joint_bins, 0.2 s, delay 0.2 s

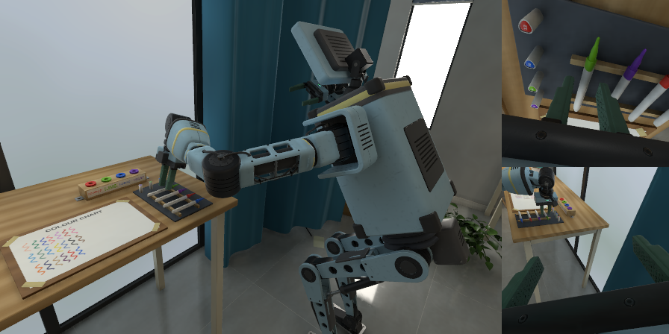R joints 87 34 -14 139 -102 75 -4, 434 -93 300, 46 86 -24, 86 -36 36, 110. L joints 97 66 -53 90 -118 106 -73, 524 540 34, -1 31 -95, -100 -3 0, 29. Torso joints 288. Base. Camera -231 972 472, 60 -70 -40, -74 -67 6

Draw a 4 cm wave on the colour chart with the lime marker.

128 128 128 128 128 128 128 255 126 129 128 130 128 126 129 66 128 128 128 128
